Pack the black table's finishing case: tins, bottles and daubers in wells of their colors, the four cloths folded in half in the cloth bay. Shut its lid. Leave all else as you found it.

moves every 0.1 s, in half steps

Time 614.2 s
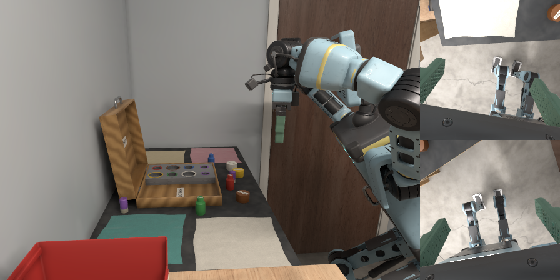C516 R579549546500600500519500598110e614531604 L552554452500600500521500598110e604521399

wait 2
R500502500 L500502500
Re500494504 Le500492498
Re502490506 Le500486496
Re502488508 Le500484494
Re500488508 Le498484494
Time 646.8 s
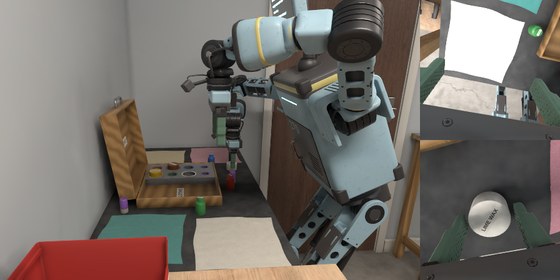C516 R528627582500600500491500600059e542541652 L509554446500600500492500600110e574488406

hold
R500500500500500500496
hold
R500500500500500500496
hold
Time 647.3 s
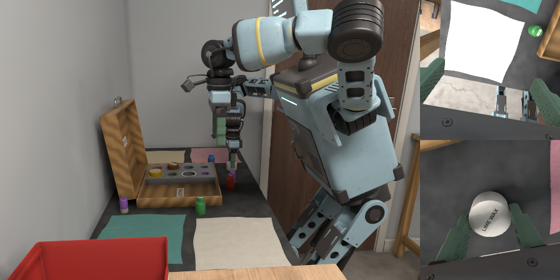C516 R528627582500600500491500600049e542541652 L509554446500600500492500600110e574488406

R500500500500500500496
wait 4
R500482500
R500464500
R500448500
R496438496
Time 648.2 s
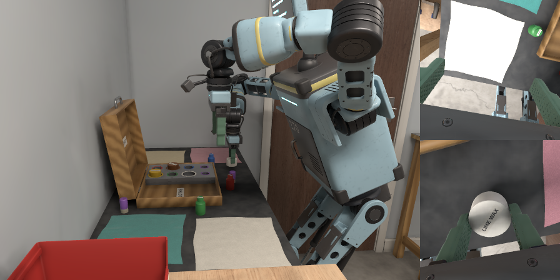C516 R528620582500600500491500600048e544539654 L509554446500600500492500600110e574488406

R479438483
R460446470
R444468457e454474459
R435488450e447482449
R431500448e447490445
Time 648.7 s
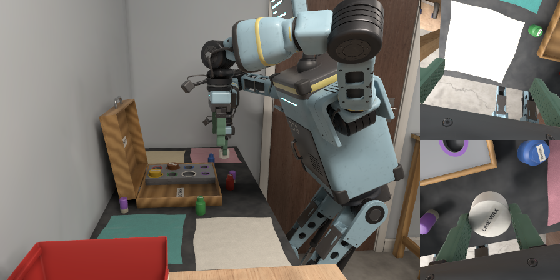C516 R517609573500600501491499600048e535532646 L509554446500600500492500600110e574489406

R429500446e449494439
R431502448e455498443
R431500448e459498442
R431500448
R431498446
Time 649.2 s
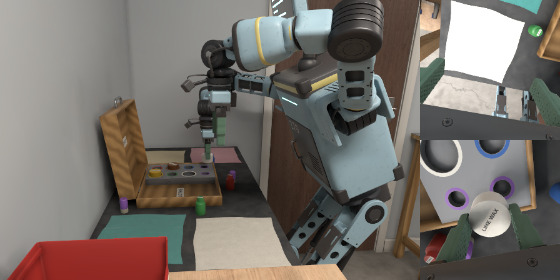C516 R498609559500600500491500600048e523532629 L509554446500600500492500600110e574488406

R433500448
R433502450
R444510457
R458518467
R475522483
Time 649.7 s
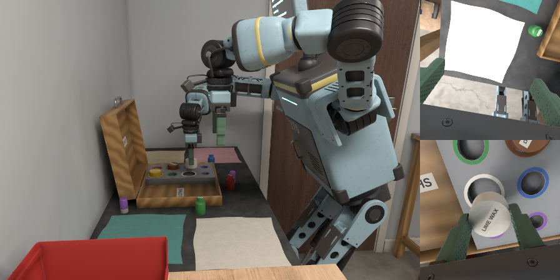C516 R482611546500600500491500600048e516535613 L509554446500600500492500600110e574488406

R488522493
R496514500
hold
hold
hold
R500502498
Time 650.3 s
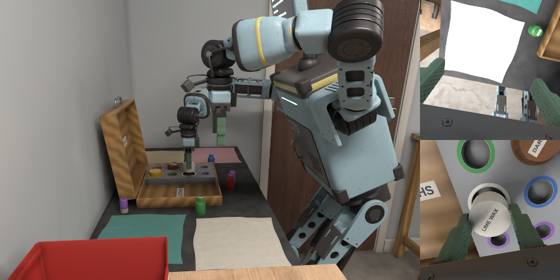C516 R481614545500600500491500600048e515537612 L509554446500600500492500600110e574488406

R500506498
R500510498
R500510500
R500510500
R500510500
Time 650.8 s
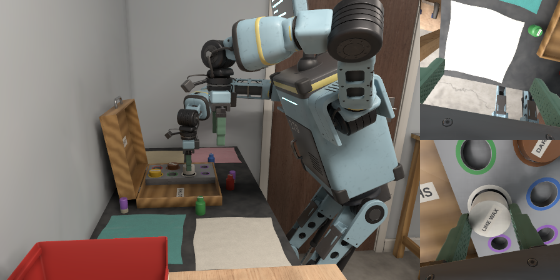C516 R481617545500600500491500600048e515539611 L509554446500600500492500600110e574488406

R500510500
R500510500
R500508500
R500508500
R500510500
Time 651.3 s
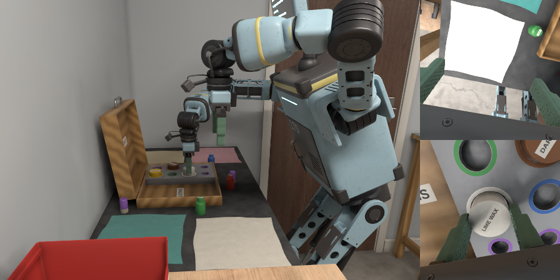C516 R481619545500600500491500600048e515540611 L509554446500600500492500600110e574488406

R500510500
R500510500
R500510500
R500508500
hold
hold
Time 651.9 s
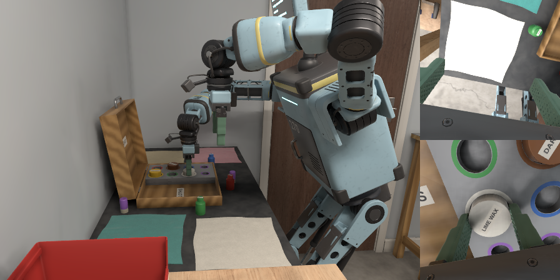C516 R481621545500600500491500600048e515541610 L509554446500600500492500600110e574488406

R500504500500500500511
hold
hold
hold
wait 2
R500480500e500482502
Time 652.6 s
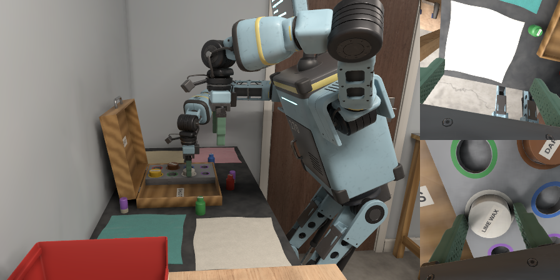C516 R481622545500600500491500600059e515542610 L509554446500600500492500600110e574488406

R500460500
R500440498
R508430496
R531434488
R557448477498502498496
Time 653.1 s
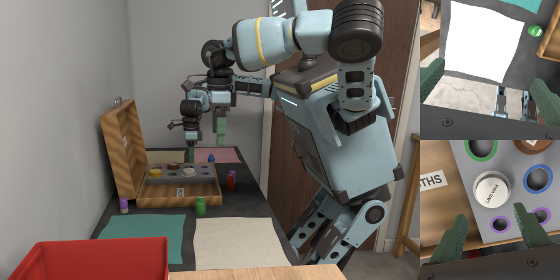C516 R485605543500600500491500600058e515533612 L509554446500600500492500600110e574488406

R578472468
R588490465500500500497e500480492
R590498463e497482480
R590500463500500500496e495488476
R592502463e494494474
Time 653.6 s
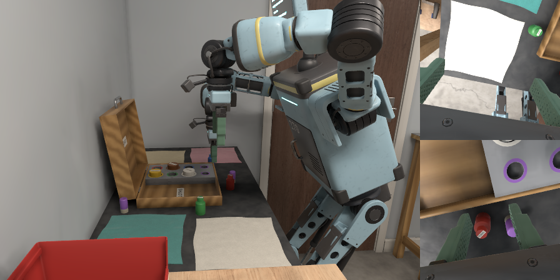C516 R507603535500600500492500600048e515528610 L509554446500600500492500600110e574488406

R588504465e492498465
R572516472e492506467
R551528481e494510472
R527534490
R510532497
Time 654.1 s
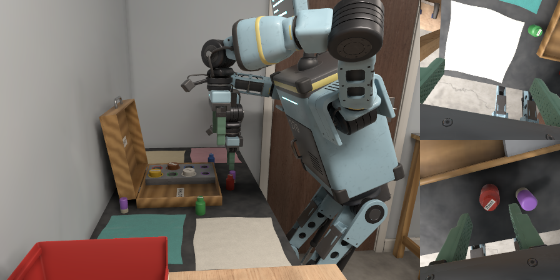C516 R524609528500600500492500600048e514529602 L509554446500600500492500600110e574488406

R502518500
hold
hold
hold
R498508500
R498518500
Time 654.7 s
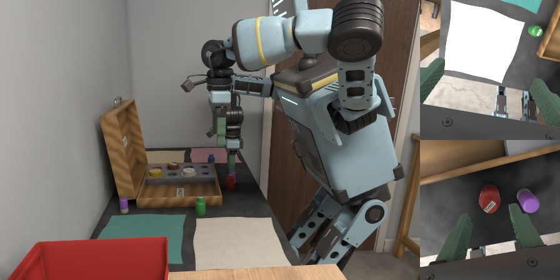C516 R524611528500600500492500600048e513531602 L509554446500600500492500600110e574488406

R500526498
R502532498
R500536500500498500500
R500540500
R500536500
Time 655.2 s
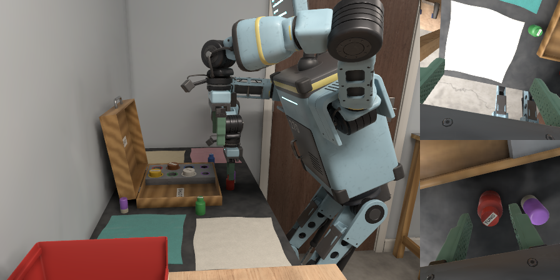C516 R524620528500600500491500600048e513537600 L509554446500600500492500600110e574488406

R502530500
R500520500
R500514500
R498508500
hold
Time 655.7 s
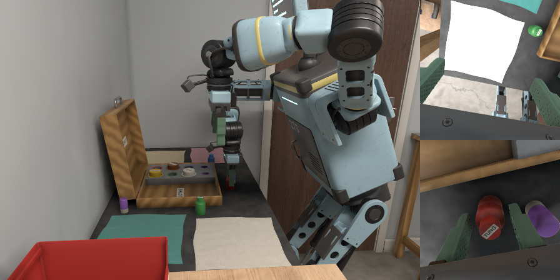C516 R524625528500600500491500600048e512540599 L509554446500600500492500600110e574488406

R500500500
R502498500502500500496
hold
R500500500500500500496
hold
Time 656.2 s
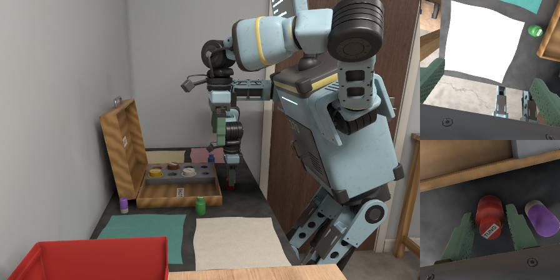C516 R524625528500600500491500600040e512540599 L509554446500600500492500600110e574488406

R500500500500500500496
hold
R500500500500500500496
hold
R500500500500500500496
hold
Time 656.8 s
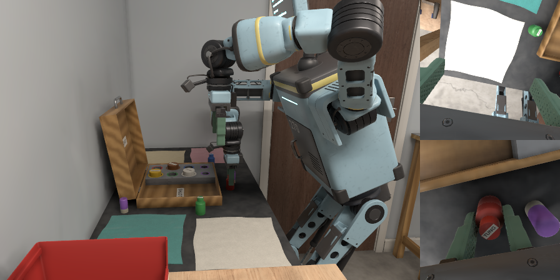C516 R524625528500600500491500600032e512540599 L509554446500600500492500600110e574488406

R500500500500500500496
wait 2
R500484500
R500464500
R498446500500502500500e502462508
R496438502e503456510
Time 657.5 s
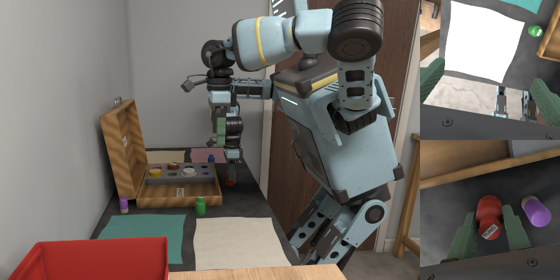C516 R524620528500600500491500600032e513536600 L509554446500600500492500600110e574488406

R479434509
R459440518
R438464524
R424488532
R420500533
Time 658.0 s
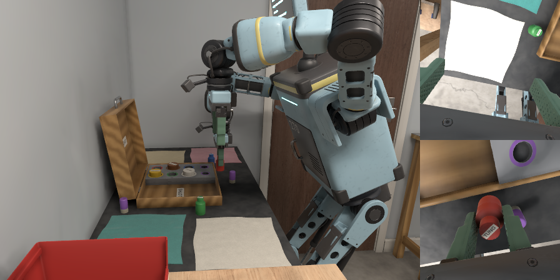C516 R511606533500600500492500600032e515530608 L509554446500600500492500600110e574488406

R420500533
R420500533e505502518
R420500533e503502512
R420500535e502506508
R420500535e500510504
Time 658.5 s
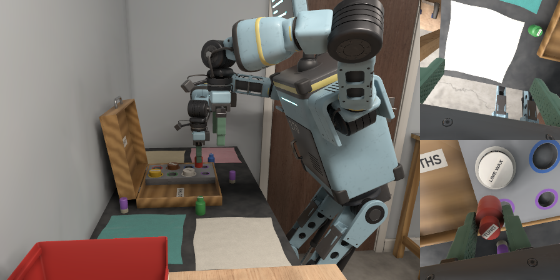C516 R489607542501600500492500600032e516531613 L509554446500600500492500600110e574488406

R420500533e498510498
R420502531e496510492
R420500533
R420500533
R420500533
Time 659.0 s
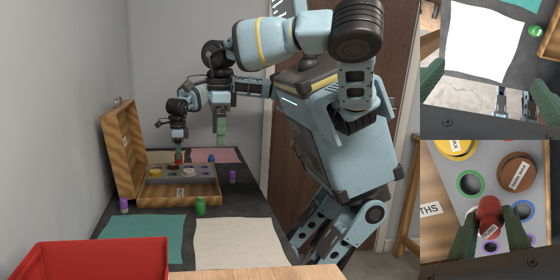C516 R467607551500600500492500600032e515535610 L509554446500600500492500600110e574488406

R420502533
R420500533
R424504532
R438516526
R455530517
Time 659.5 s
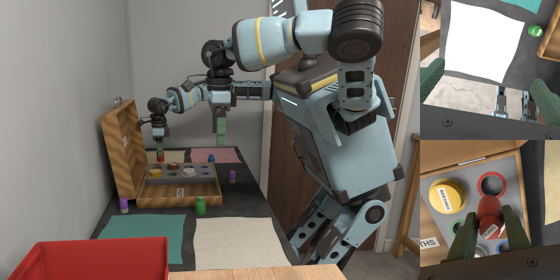C516 R447608560501600500492500600032e512541599 L509554446500600500492500600110e574488406

R475530509
R492526504
R498514502
R500506500
hold
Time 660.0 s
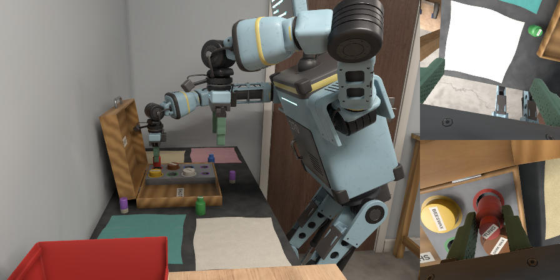C516 R444614561500600500492500600032e512545595 L509554446500600500492500600110e574488406

hold
R500500498
R500504498
R502508496
R502508498
R500506498
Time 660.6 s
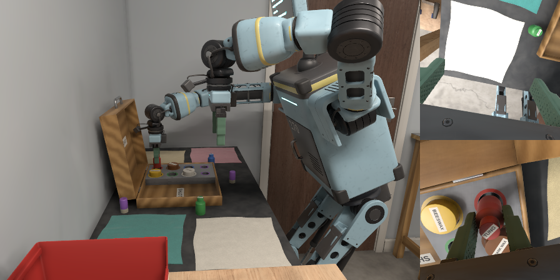C516 R444615560500600500492500600032e512546595 L509554446500600500492500600110e574488406

R500506500
R500508500
R500508500
R500510500
R500510500
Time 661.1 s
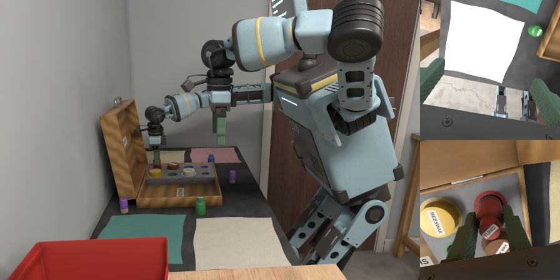C516 R444617560500600500492500600032e512547594 L509554446500600500492500600110e574488406

R500510500
R500508500
R500508500
R500510500
R500508500
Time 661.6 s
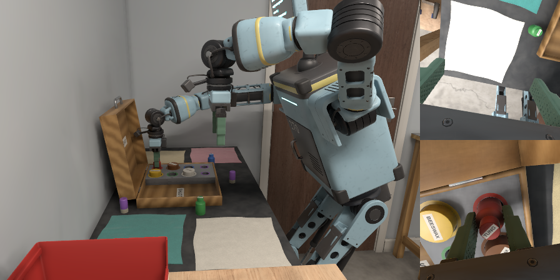C516 R444620560500600500492500600032e512548594 L509554446500600500492500600110e574488406

hold
hold
R500504500500500500514
hold
hold
